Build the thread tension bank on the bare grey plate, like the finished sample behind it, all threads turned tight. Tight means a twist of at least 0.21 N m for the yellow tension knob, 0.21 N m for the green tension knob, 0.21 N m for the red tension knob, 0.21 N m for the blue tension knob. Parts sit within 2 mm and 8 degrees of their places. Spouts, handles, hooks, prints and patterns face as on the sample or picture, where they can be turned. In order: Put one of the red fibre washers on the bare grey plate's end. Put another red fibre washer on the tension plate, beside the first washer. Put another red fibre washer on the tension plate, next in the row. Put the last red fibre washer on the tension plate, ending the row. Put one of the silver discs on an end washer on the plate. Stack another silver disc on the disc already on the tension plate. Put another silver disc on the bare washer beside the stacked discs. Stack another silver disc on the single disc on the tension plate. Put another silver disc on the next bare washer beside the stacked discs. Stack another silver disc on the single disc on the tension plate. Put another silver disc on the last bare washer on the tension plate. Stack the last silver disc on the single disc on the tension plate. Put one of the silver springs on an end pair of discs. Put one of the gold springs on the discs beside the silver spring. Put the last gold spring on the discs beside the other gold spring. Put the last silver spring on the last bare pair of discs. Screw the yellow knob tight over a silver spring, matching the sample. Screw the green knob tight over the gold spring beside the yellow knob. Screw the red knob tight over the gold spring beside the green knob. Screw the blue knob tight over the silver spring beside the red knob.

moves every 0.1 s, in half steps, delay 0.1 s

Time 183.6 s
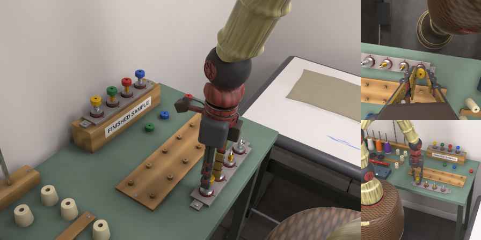C537 R520639385500600500452500412026e545477345

R503496499500526500500
hold
hold
hold
hold
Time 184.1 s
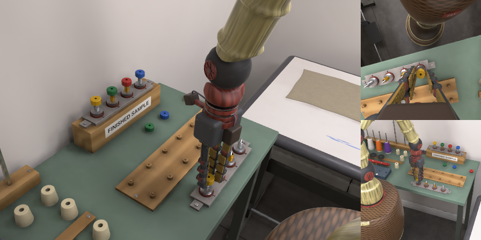C537 R520639385500600500428500431033e545477345

hold
R501498498
hold
hold
R503498499502458501500
R503498499502416501500
